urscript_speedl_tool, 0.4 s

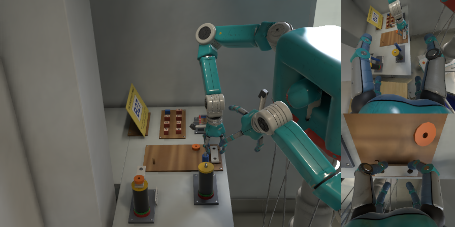R 145 1052 1463, 1 100 -1, 73 0 69, 59, tips 0 -37 123, 35 0 123, 0 35 123, -35 0 123. L 196 715 1090, -21 63 75, 84 -27 46, 126, tips 0 73 123, 73 0 123, 0 -73 123, -73 0 123. Base. Camera 1091, -2 51 86, 100 4 0

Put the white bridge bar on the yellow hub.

speedl(in_tool([-0.002, -0.007, 0.012, -0.01, 0.00, 0.02]), a=5) # right
rq_move(134) # right
set_thumb([0.000, 0.000, 0.000]) # right
set_index([0.000, 0.000, 0.000]) # right
set_middle([0.000, 0.000, 0.000]) # right
set_ring([0.000, 0.000, 0.000]) # right
speedl(in_tool([0.000, 0.000, 0.000, 0.00, 0.00, 0.00]), a=5) # left
rq_move(0) # left
set_thumb([0.000, 0.000, 0.000]) # left
set_index([0.000, 0.000, 0.000]) # left
set_middle([0.000, 0.000, 0.000]) # left
set_ring([0.000, 0.000, 0.000]) # left
set_base([0.000, 0.000, 0.000])
